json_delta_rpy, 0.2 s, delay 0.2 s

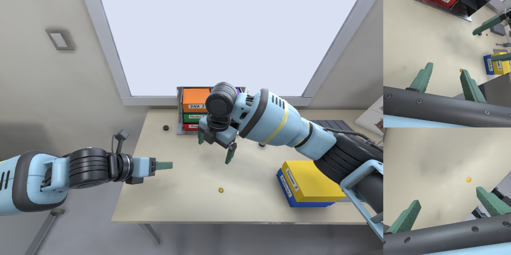R 484 -78 163, 0 -1 -100, -71 -71 1, 110. L 424 97 164, 46 -59 -66, -35 -81 48, 55. Base. Head 0 44. Camera 154 1 593, 72 0 -70, 0 -100 0

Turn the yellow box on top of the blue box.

{"base": {"forward": -5.1, "left": -21.3, "turn_left": 0.0}}
